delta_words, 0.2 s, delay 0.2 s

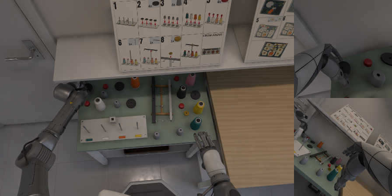R 219 937 188, -5 84 54, -22 -54 81, 104, tips 9 -10 133, 25 112 135, 7 113 135, -11 113 131. L -337 1123 574, 33 94 9, 25 0 -97, 30, tips 14 -18 125, 17 -80 124, 7 -48 68, -11 -47 60. Base. Camera 1884, 0 91 41, 100 0 0

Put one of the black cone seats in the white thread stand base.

R near 1 tipaway 0t500500500i500500500m500500500r500500500 L right 5 up 52 near 70 tipaway 0 close 15t501487497i502513496m500501500r500501500 B500500500
